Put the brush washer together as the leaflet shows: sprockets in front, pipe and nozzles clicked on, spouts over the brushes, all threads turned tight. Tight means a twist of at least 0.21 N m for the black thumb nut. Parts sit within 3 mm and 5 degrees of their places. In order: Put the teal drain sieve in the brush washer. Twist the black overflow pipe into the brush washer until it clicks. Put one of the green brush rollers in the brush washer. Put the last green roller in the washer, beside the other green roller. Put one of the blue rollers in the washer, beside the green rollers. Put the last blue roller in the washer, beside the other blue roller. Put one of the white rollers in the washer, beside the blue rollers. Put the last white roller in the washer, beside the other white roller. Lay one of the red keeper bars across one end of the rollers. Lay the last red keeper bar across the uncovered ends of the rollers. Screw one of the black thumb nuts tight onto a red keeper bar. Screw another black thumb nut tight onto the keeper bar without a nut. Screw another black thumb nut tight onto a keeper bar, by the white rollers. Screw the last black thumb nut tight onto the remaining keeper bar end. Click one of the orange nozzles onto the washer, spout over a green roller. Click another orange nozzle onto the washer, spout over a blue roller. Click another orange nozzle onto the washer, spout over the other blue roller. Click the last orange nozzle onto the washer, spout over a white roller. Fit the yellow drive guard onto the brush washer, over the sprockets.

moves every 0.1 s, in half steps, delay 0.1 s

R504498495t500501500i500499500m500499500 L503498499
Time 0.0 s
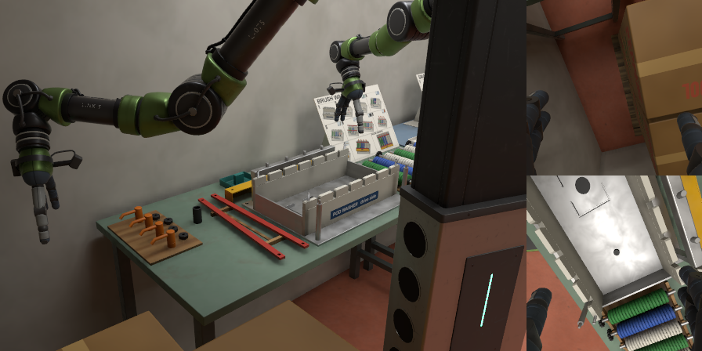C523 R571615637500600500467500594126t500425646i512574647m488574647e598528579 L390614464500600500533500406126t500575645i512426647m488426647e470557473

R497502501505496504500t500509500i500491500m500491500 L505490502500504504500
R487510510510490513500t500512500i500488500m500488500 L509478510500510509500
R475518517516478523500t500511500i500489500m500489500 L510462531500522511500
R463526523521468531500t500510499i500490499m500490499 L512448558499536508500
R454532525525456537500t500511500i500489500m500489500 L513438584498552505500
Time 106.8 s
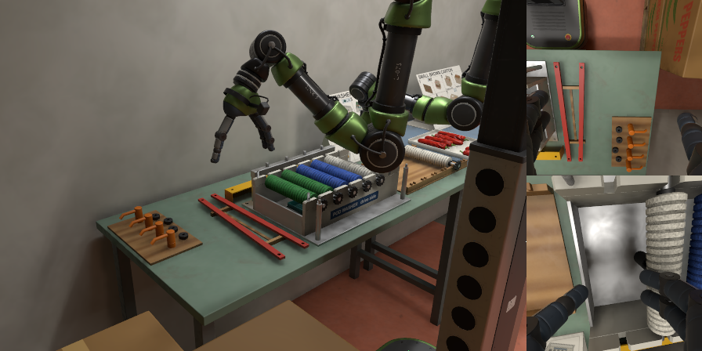C523 R595643655491599492425488435053t500464646i512534647m488534646e651593591 L487594512500600500420500440126t500575645i512426647m488426647e568593514

R634506603505500493500
R635510601507500494500
R635514601507500494500
R635518601507500494500
R634522603507500494500
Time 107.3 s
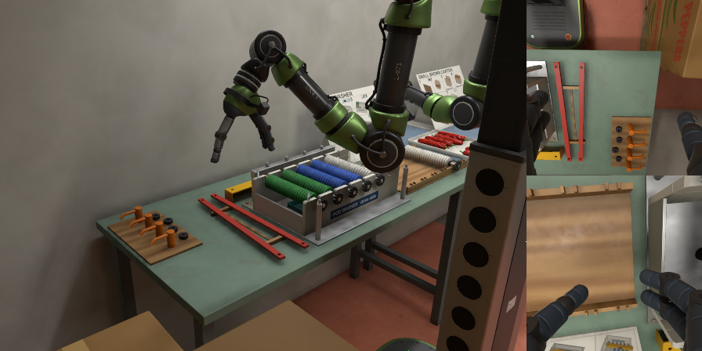C523 R621644676494600494425492434053t500464646i512534647m488534646e653592592 L487594512500600500420500440126t500575645i512426647m488426647e568593514

R634524603507500494500
R631526599507500494500
R625526597507500494500
R618528589505500493500
R606528582
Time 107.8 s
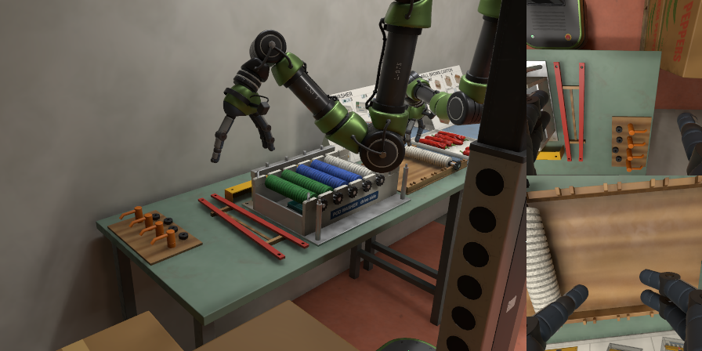C523 R647649696497600497425496434053t500464646i512534647m488534646e653591603 L487594512500600500420500440126t500575645i512426647m488426647e568593514

R593528572504500495500
R578526561
R565524551
R551522538
R538518528
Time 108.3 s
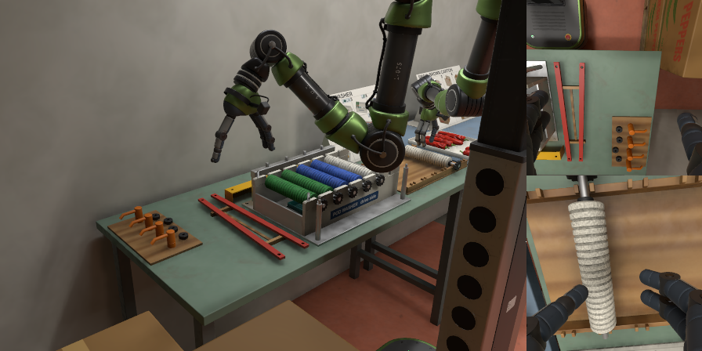C523 R664655709500600499425499434053t500464646i512534647m488534646e655588614 L488594512500600500420500440126t500575645i512426647m488426647e568593514

R522512514
hold
hold
hold
R498512499503502499500
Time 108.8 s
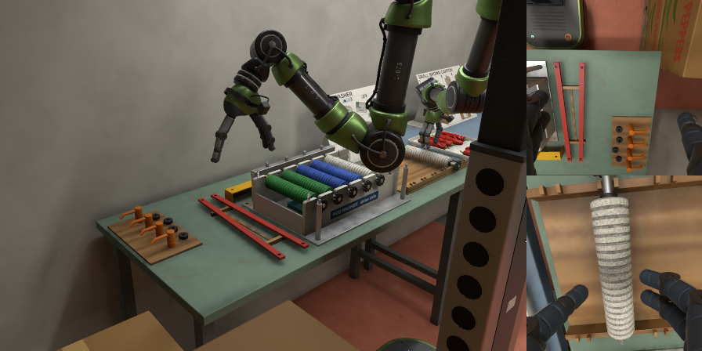C523 R667657712500600499425499434053t500464646i512534647m488534646e656588616 L488594512500600500420499440126t500575645i512426647m488426647e568593514

R496528500
R496542500
R496550500
R498548499
R499542497
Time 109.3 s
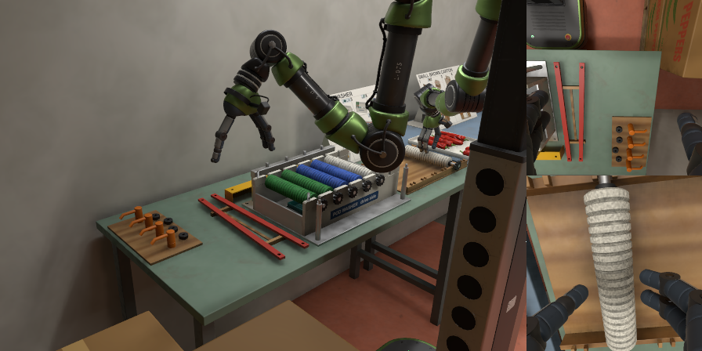C523 R666665713500600500424500435053t500464646i512534647m488534646e656587618 L488594512500600500420499440126t500575645i512426647m488426647e568593514

R501534498
R501524498
R501514498
hold
hold
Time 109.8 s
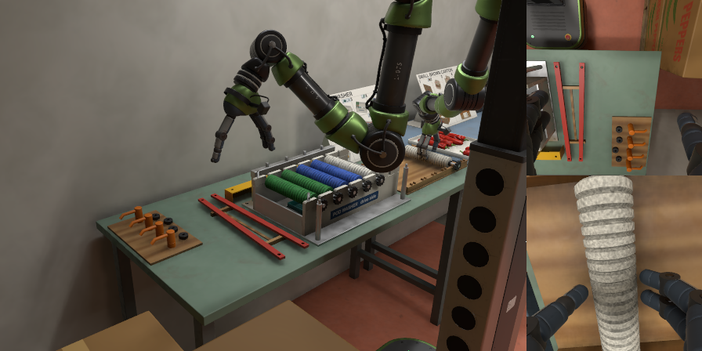C523 R666670712500600500424500435053t500464646i512534647m488534646e655587619 L488594512500600500420499440126t500575645i512426647m488426647e568593514

Rt500504500i500496500m500496500
Rt500505500i500495500m500490500
Rt500505500i500495500m500495500
Rt500505500i500495500m500499500
Rt500501500i500495500m500501500
Rt500512497i500491498m500490498
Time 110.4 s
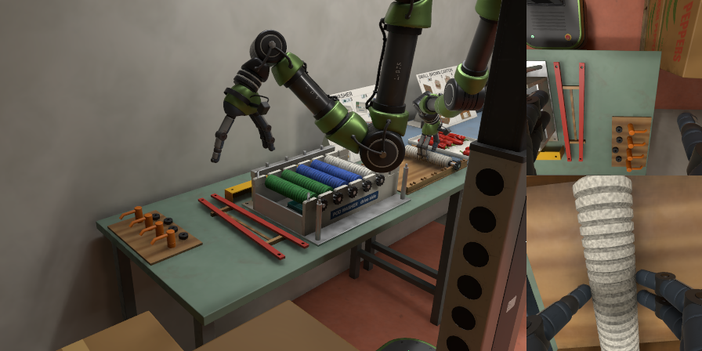C523 R666670712500600500424500435045t500469646i512530647m488531647e655587619 L488594512500600500420499440126t500575645i512426647m488426647e568593514

Rt500523492i500482495m500480495
Rt500532486i500475491m500473491
Rt500531487
Ri500474491m500473491
Ri500473491
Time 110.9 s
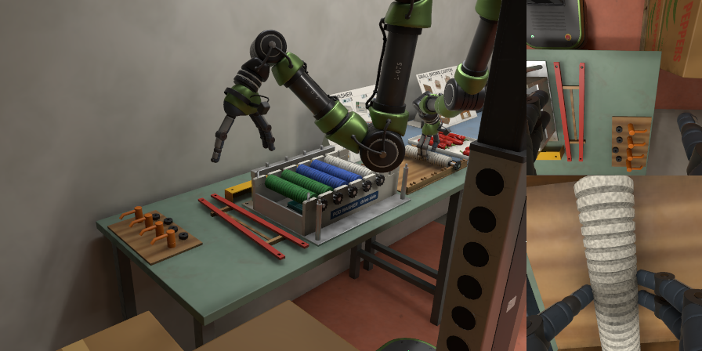C523 R666670713500600500424500435040t500472644i512529647m488529647e655587619 L488594512500600500420499440126t500575645i512426647m488426647e568593514

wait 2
R501476498
R498452495
R479426482
R455412463
R425412438
R402416420
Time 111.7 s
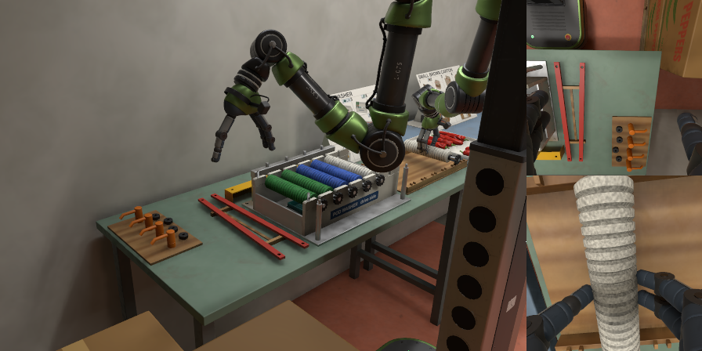C523 R663660709500600500424500435040t500472644i512529647m488529647e654589611 L488594513500600499420499440126t500575645i512426647m488426647e568593514

R386428406
R378436400
R372446398
R371452397499498502500
R370458394
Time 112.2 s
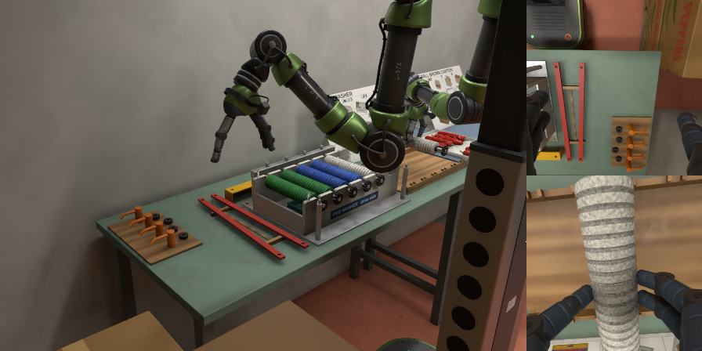C523 R639647691501600501424501435040t500472644i512529647m488529647e653592596 L487594512500600499420499440126t500575645i512426647m488426647e568593514

R370462394
R370466394
R370470394
R373476396
R380480401
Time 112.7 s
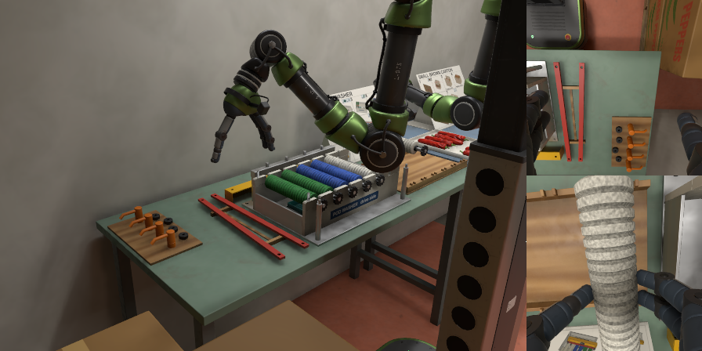C523 R613640670500600501425501434040t500472644i512529647m488529647e653593590 L487594512500600499420499440126t500575645i512426647m488426647e568593514

R389486409
R400492419
R414498432
R427504442
R449514458
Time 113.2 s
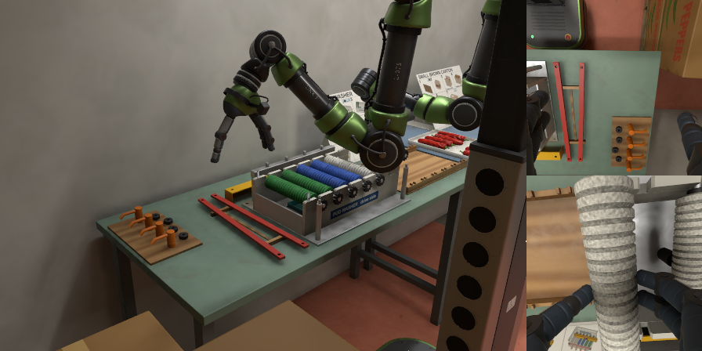C523 R593638654500600501425501434040t500472644i512529647m488529647e648592591 L487594512500600500420499440126t500575645i512426647m488426647e568593514

R466520472
R485518485t500529489i500473490
R494508493
hold
hold
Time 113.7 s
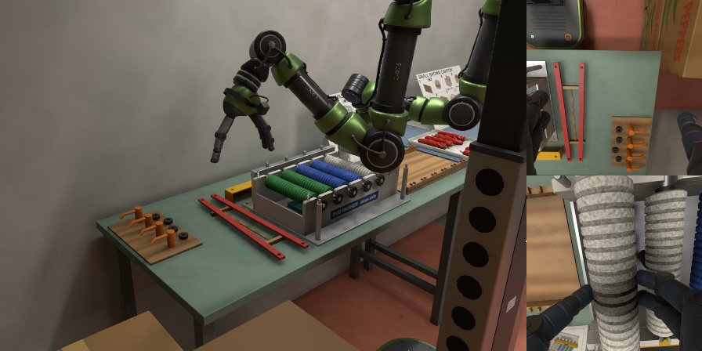C523 R587642649500600500425500434040t500472644i512529647m488529647e647592591 L487594512500600500420500440126t500575645i512426647m488426647e568593514

hold
R501510503
R500526504
R500540504
R501548503
R502546501
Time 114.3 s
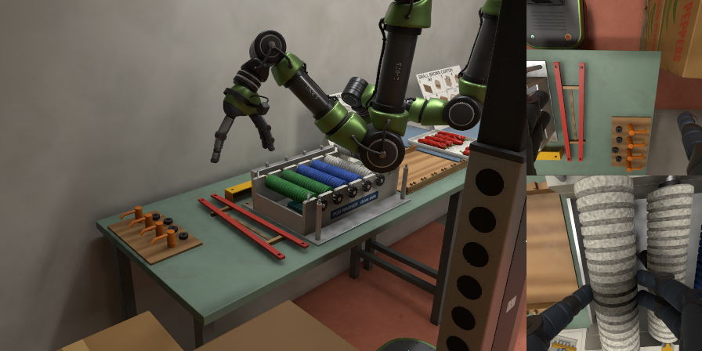C523 R587646650500600500425500434040t500472644i512529647m488529647e646592592 L487594512500600500420500440126t500575645i512426647m488426647e568593514

R503540499
R501530498
R501522498
R501512498
hold
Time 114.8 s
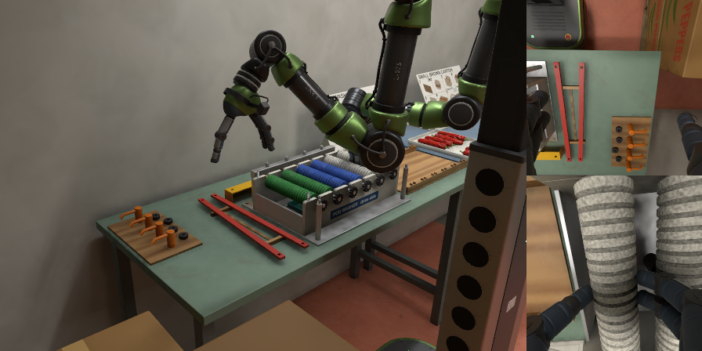C523 R586654650500600500425500434040t500472644i512529647m488529647e646592592 L487594512500600500420500440126t500575645i512426647m488426647e568593514

hold
hold
R503502499t500515496i500486496m500485496
Rt500500501i500499500m500499500
Rt500499500i500501500m500501500
Rt500498500i500503500m500503500
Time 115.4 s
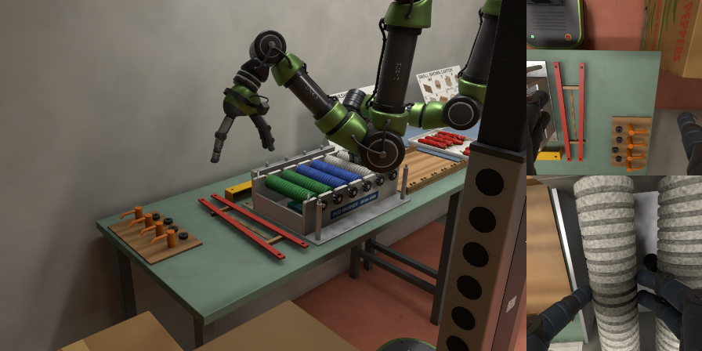C523 R586654650500600500425500434044t500470645i512530647m488530647e646592592 L487594512500600500420500440126t500575645i512426647m488426647e568593514

Rt500497499i500504500m500504500
hold
Ri500503500m500503500
Ri500503500m500503500 L503498499
Ri500503500m500503500
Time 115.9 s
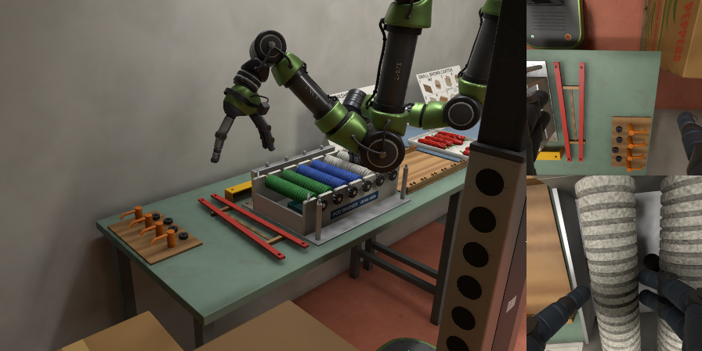C523 R587654650500600500425500434049t500467644i512533647m488533647e646592592 L487594512500600500420500440126t500575645i512426647m488426647e568593514

Ri500504500m500504500
hold
hold
R501486498i500504500m500504500 L501492507t500491500i500509500m500509500
R501464498 L499482522t500488500i500512500m500512500
R517444512 L495490541t500489500i500511500m500511500
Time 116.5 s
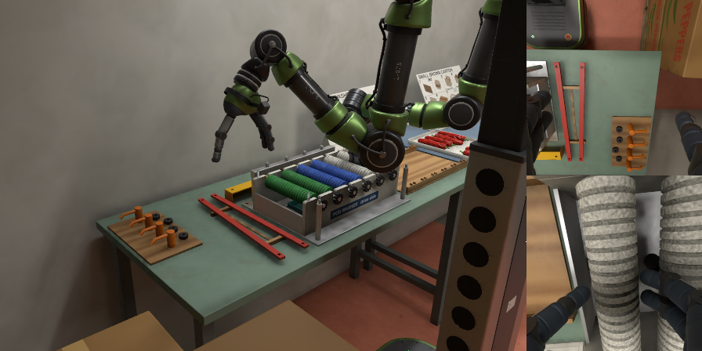C523 R587653650500600500425500434052t500467644i512536647m488536647e646592592 L487593513500600500420499440117t500568646i512434647m488434647e567593514

R541434536t500499501i500499500m500499500 L491516566t500489499i500511499m500511499
R568440559t500498501m500498500 L491554586t500489500i500511500m500511500
R583450574i500498500 L489584598t500489500i500511500m500511500
R587464576 L490606603t500488500i500512500m500512500
R581474569 L490620603t500488500i500512500m500512500
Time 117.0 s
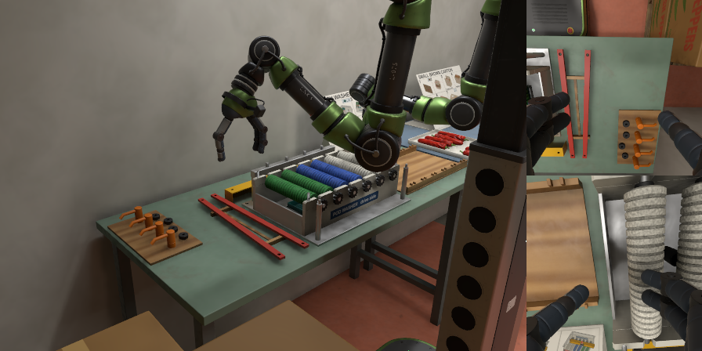C523 R598642661499600500425500434053t500465645i512535647m488535647e649592592 L485604529500600499420499440084t500551646i512450647m488450647e568593515

R568482559 L489626600t500489500i500512500m500512500
R554488546 L488630597t500488500i500512500m500512500
R538492532 L488632595t500488500i500512500m500512500
R523496517 L488634595t500488500i500512500m500512500
L488630591t500488500i500512500m500512500
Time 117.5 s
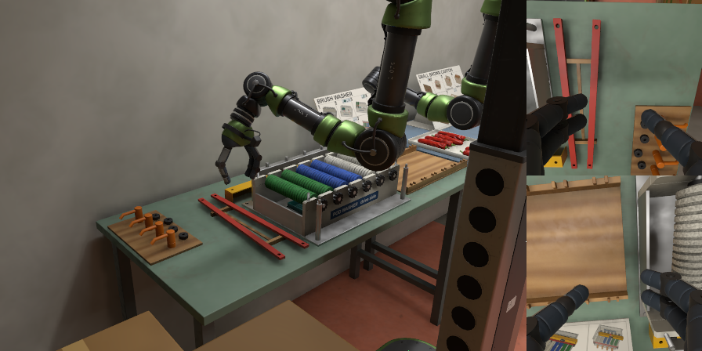C523 R608639670500600500425500434053t500465645i512535647m488535647e651592592 L482630549500600499420499440048t500533646i512468647m488468647e568593516

L488624587t500496499i500503499m500503499
L489614578t500486496i500511497m500511497
L490602572t500497500i500502500m500502500
L493588565t500487496i500510498m500510498
L495576557t500502502i500500502m500500502
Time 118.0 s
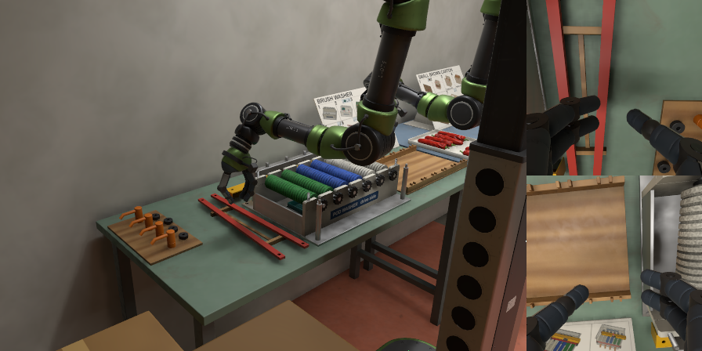C523 R609639670500600500425500434053t500465645i512535647m488535647e651592592 L479653566500600499420499440026t500521644i512478646m488478646e561592523

L494560548t500494498i500505499m500505499
L496544540t500506502i500497501m500497501
L496528529
L499514517t500505502i500497501m500497501
hold
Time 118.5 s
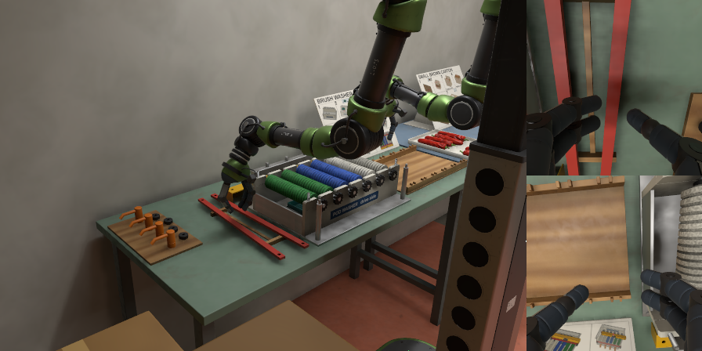C523 R609639670500600500425500434053t500465645i512535647m488535647e651592592 L478662573500600499420499440028t500523645i512478646m488478646e556590528

hold
hold
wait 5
L503514499
L503530499
L500546500501502498500
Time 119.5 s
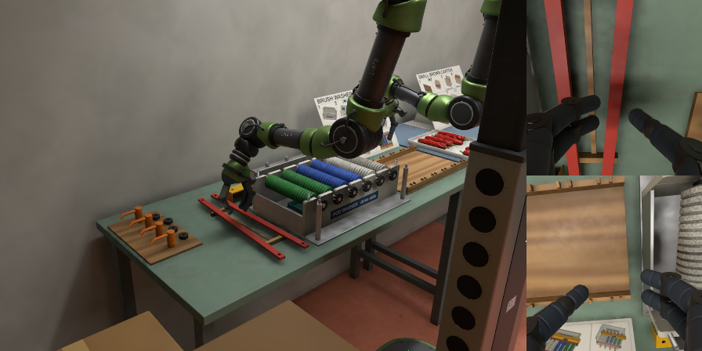C523 R609639670500600500425500434053t500465645i512535647m488535647e651592592 L478664574500600500420500440029t500524645i512478646m488478646e556590528

L500552500
L501550498
L501546498502500501500
L501536498
L501526498
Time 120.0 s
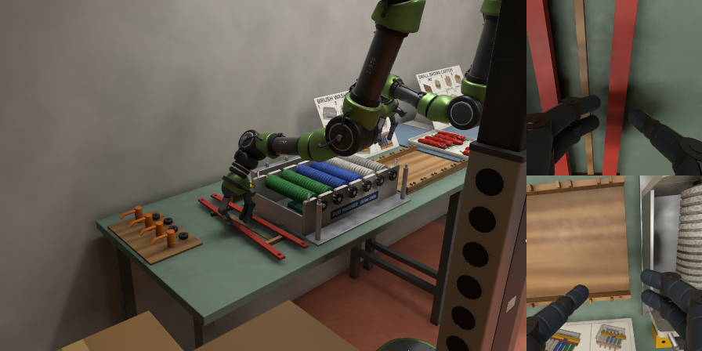C523 R609639670500600500425500434053t500465645i512535647m488535647e651592592 L478674574500600500419500441029t500524645i512478646m488478646e553589530

L503514499
hold
hold
Lt500496500i500504500m500504500
Lt500489500i500511500m500511500
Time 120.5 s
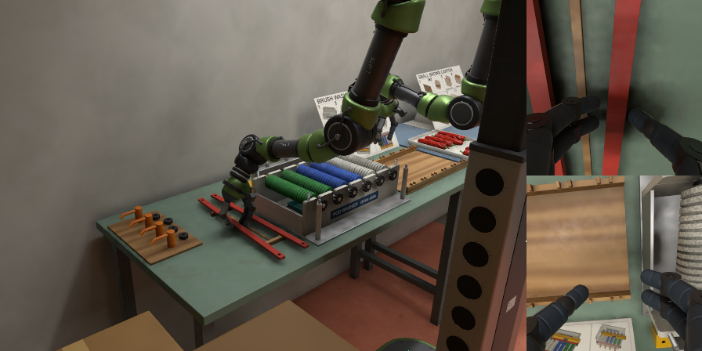C523 R609639670500600500425500434053t500465645i512535647m488535647e651592592 L478676574500600500419500441028t500523646i512478646m488478646e553589531

Lt500492498i500506499m500506499
Lt500499500i500502500m500502500
Lt500493497i500505498m500505498
Lt500481492i500515495m500515495
Lt500471485i500523490m500523490
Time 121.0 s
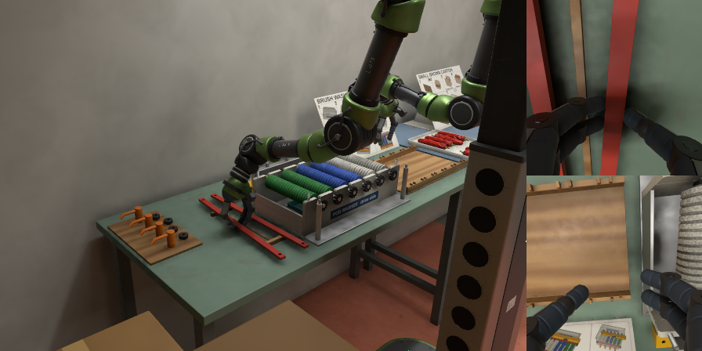C523 R609639670500600500425500434053t500465645i512535647m488535647e651592592 L478676574500600500419500441014t500515645i512484646m488484646e553589531

Lt500472484i500524489m500524489
Lt500473485
hold
hold
L502476501500502500500t500474486
L504450502500506500500
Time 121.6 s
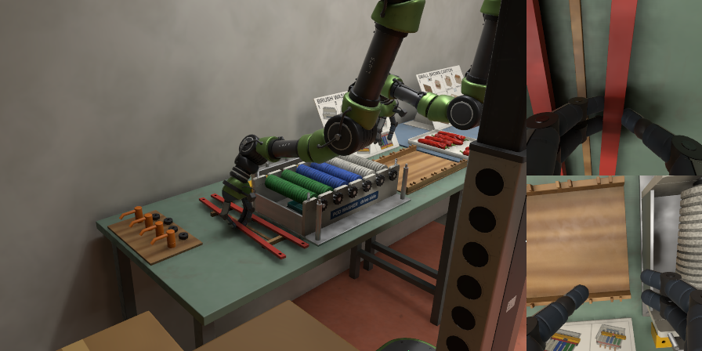C523 R609639670500600500425500434053t500465645i512535647m488535647e651592592 L478676574500600500419500441012t500514644i512484646m488484646e553589530

L509416509500518500500
L516392518500530500500
L529372533500544500500
L542360549500552500500
L558364567500562500500
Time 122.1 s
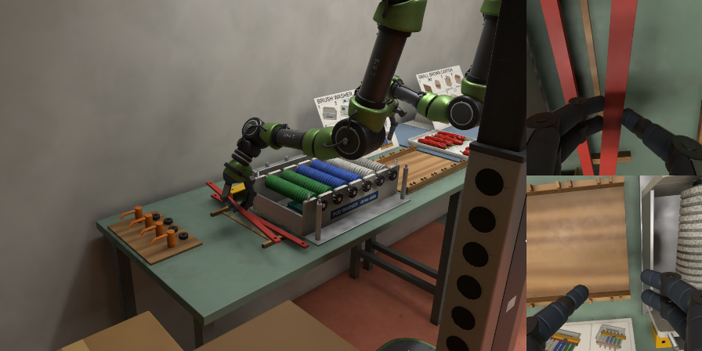C523 R609639670500600500425500434053t500465645i512535647m488535647e651592592 L481658578500600500410500456012t500514644i512484646m488484646e560591526

L573374583500566500500
L585392599500570500500
L593412611500572500500
L602434620500574500500
L606452626501576498500
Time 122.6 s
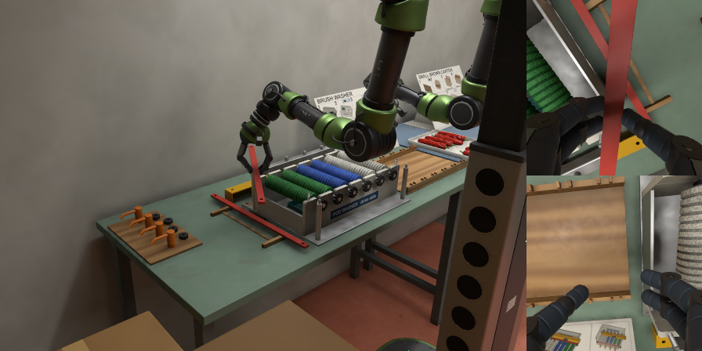C523 R609639670500600500425500434053t500465645i512535647m488535647e651592592 L496635596499600500400499501012t500514644i512484646m488484646e564591527

L609470629501574498500
L610484632501574498500
L607498628501568498500
L603508624503564499500
L593516611503554499500
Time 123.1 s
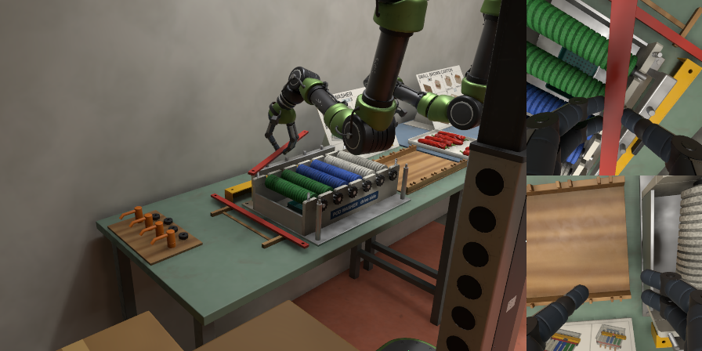C523 R609639670500600500425500434053t500465645i512535647m488535647e651592592 L517630622500600499413500549012t500514644i512484646m488484646e564590536

L583522598503546499500
R501498498 L570526584501538498500t500475487i500525488m500525488
L558528567501530498500
L542530549501520498500
L526530529503512499500
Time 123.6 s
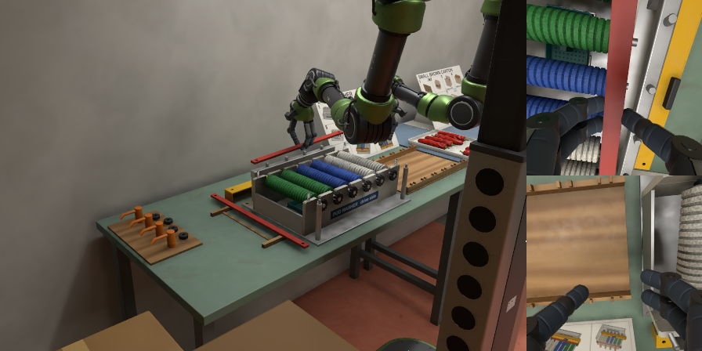C523 R609639670500600500425500434053t500465645i512535647m488535647e651592592 L532635640500600499431500573012t500514644i512484646m488484646e565587545

L514524513
hold
hold
L501500498
hold
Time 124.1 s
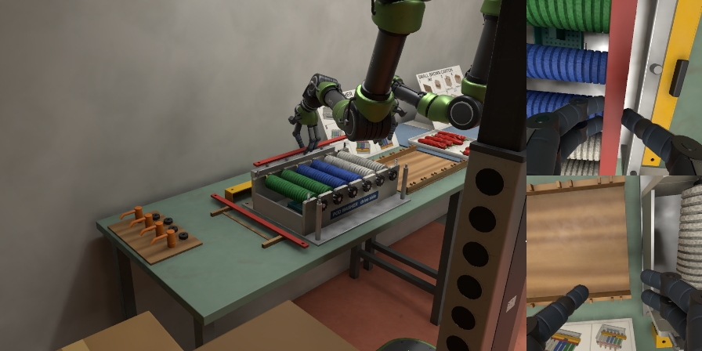C523 R609639670500600500425500434053t500465645i512535647m488535647e651592592 L534639643500600500434500575012t500514644i512484646m488484646e566587546

hold
L501500498500502500500
L498502499498502499500
L498506499
L496510498498500499500
L496512498498500499500
L498512499
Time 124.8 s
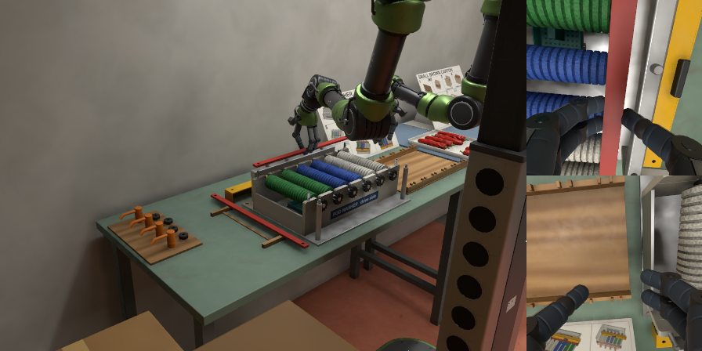C523 R609639670500600500425500434053t500465645i512535647m488535647e651592592 L534640643501600499435501576012t500514644i512484646m488484646e565586546

L499512497498500499500
L499512497
L499512497
L501512498
L501512498
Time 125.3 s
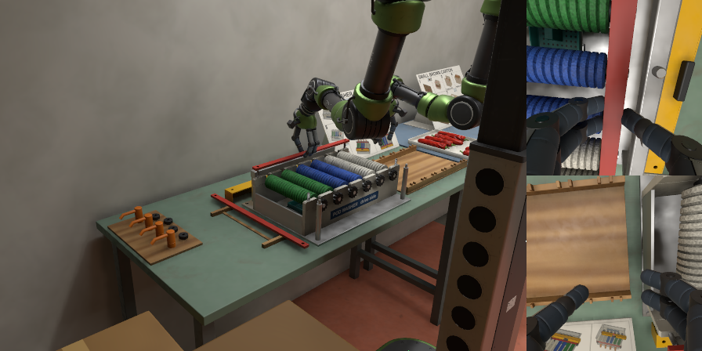C523 R609639670500600500425500434053t500465645i512535647m488535647e651592592 L534643644501600498435502576012t500514644i512484646m488484646e565586547

L501514498
L501514498t500476488
L502514496
L500514496
L500514496
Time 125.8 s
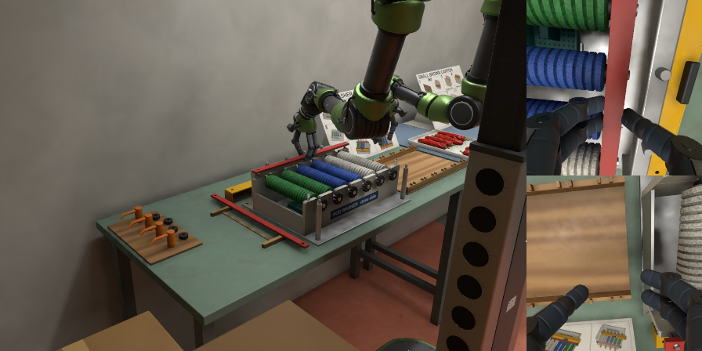C523 R609639670500600500425500434053t500465645i512535647m488535647e651592592 L534646644501600498435502576012t500514644i512485646m488485646e565586547

L499514497
L501514498
L501512498
L501508498
hold
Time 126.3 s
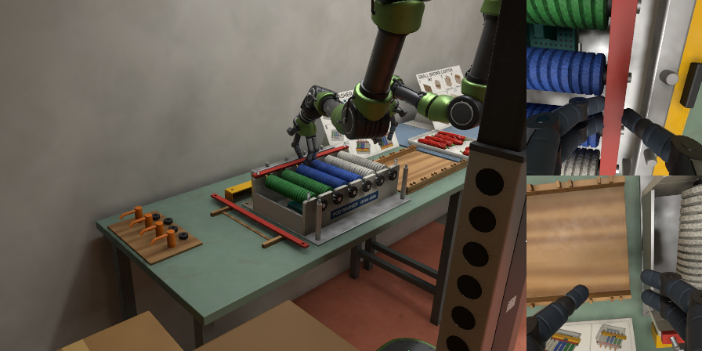C523 R609639670500600500425500434053t500465645i512535647m488535647e651592592 L534649643501600498435502576012t500514644i512485646m488485646e565586547

hold
hold
L501502498t500485494i500516494m500516494
Lt500497499i500503499m500503499
Lt500501500i500499500m500499500
Lt500502500i500497500m500497500
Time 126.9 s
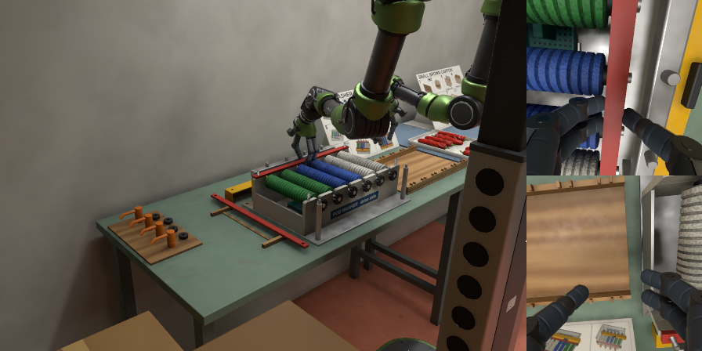C523 R609639670500600500425500434053t500465645i512535647m488535647e651592592 L534650644501600498435502576014t500516644i512484646m488484646e565586548

Lt500503500i500496500m500496500
Lt500504500i500495500m500495500
Lt500506500i500494500m500494500
Lt500504501i500494501m500493501
Lt500503501i500495501m500494501
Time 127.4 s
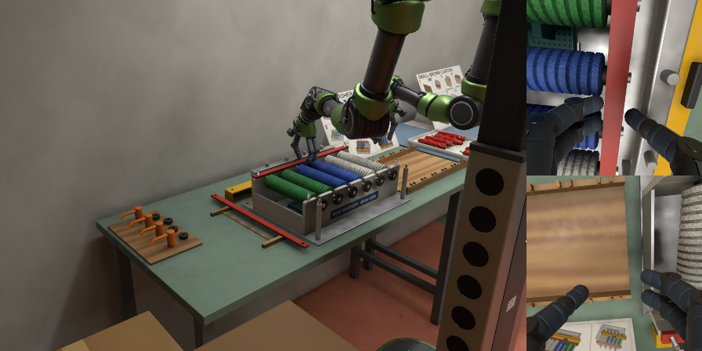C523 R609639670500600500425500434053t500465645i512535647m488535647e651592592 L534650644501600498435502576024t500520644i512479646m488480645e565586548

Lt500503501i500496501
L498492495t500504501m500496501
L495476491500494500500
L486456478501486498500t500504501i500498501m500499501
L469444456503470499500i500501500m500502500
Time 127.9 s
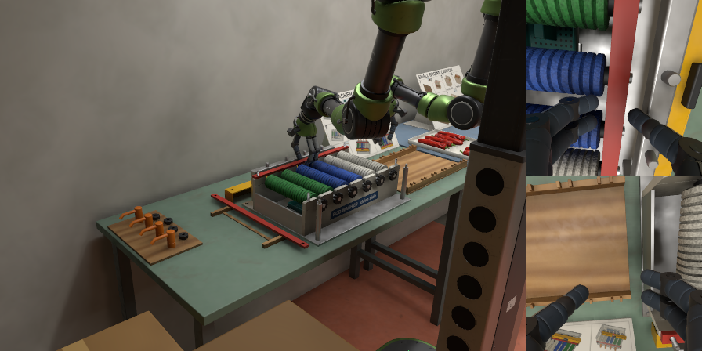C523 R609639670500600500425500434053t500465645i512535647m488535647e651592592 L534648643501600498434502575032t500524646i512475647m488475647e565586547

L450442430503454499500t500499500i500502500m500503500
L432452407501438498500
L423466392501428498500
L419484387501422498500i500501500
L419496387501420498500
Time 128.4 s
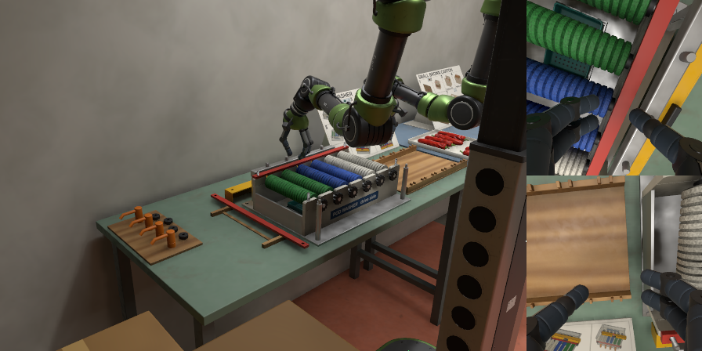C523 R609639670500600500425500434053t500465645i512535647m488535647e651592592 L522639628503600500411502546030t500524646i512477647m488477647e564589537

L420506390499420497500
L423516392500420496500
L424526394500420496500
L428536396500420496500
L430544401497424497500
